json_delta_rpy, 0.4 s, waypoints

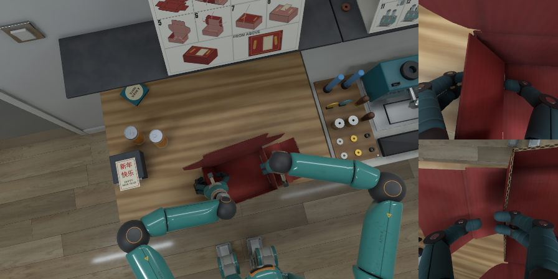R 503 -155 73, 4 -18 -98, -15 97 -19, 19, tips 0 -19 130, 12 17 131, -12 18 130. L 507 110 20, 51 13 -85, 17 -98 -5, 49, tips 0 33 131, 12 -33 132, -12 -33 132. Base. Camera 449 119 1193, 18 -3 -98, -20 -98 0

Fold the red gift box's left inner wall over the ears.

{"right": {"position": {"x": -0.2, "y": -1.2, "z": -8.0}, "rotation": {"roll": -0.9, "pitch": 0.3, "yaw": -0.1}, "grip": 0.20, "thumb": {"thumb_x": 0.0, "thumb_y": 0.1, "thumb_z": 0.0}, "index": {"index_x": 0.0, "index_y": 6.0, "index_z": 2.0}, "middle": {"middle_x": 0.0, "middle_y": 6.0, "middle_z": 4.0}}, "left": {"position": {"x": 1.4, "y": 0.1, "z": -3.3}, "rotation": {"roll": 0.7, "pitch": -0.3, "yaw": 0.2}, "grip": 0.38, "thumb": {"thumb_x": 0.0, "thumb_y": -0.5, "thumb_z": -0.6}, "index": {"index_x": 0.0, "index_y": 2.1, "index_z": -0.5}, "middle": {"middle_x": 0.0, "middle_y": 0.5, "middle_z": 0.2}}}
